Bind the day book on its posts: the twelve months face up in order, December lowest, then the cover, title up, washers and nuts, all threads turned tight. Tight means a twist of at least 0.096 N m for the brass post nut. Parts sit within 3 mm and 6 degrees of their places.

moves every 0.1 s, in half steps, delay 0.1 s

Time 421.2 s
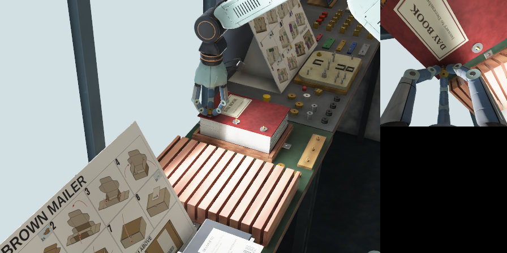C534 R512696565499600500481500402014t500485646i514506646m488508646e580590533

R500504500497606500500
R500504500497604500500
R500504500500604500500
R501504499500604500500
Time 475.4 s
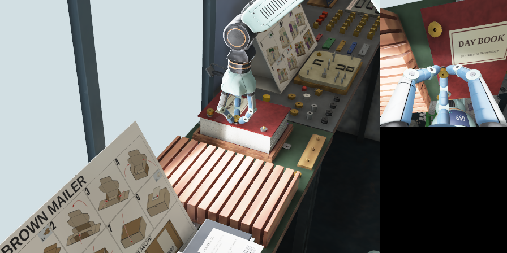C534 R530697556500600500595500531014t500484646i513508646m487508646e590578529

R500498500500570500500t500502499i497499499m503498499
R500498500500534500500t500499500i501501500m499501500
Rt500497500i503502500m497501500
Rt500497500
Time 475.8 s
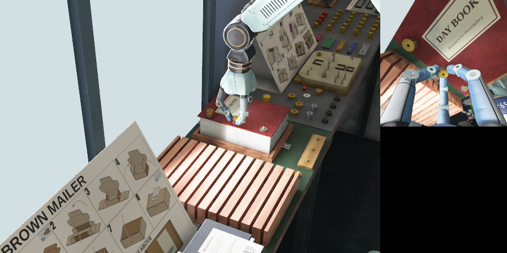C534 R530697555500600499597500477016t500483646i514508647m486509647e590578529

Rm498501500
Ri502501500m498501500
R500500500500494500500
R500500500500456500500
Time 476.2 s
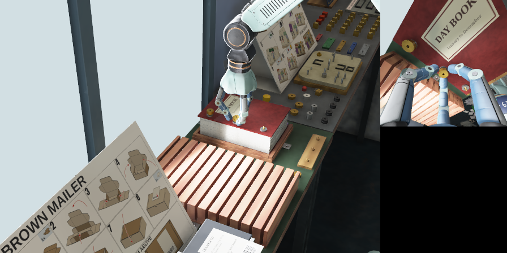C534 R530697555500600499597500477023t500480646i516510647m483510647e590578529

R500500500500414500500
R500500500501394501500t500499501
R500500500501392501500
R500500500500392500500
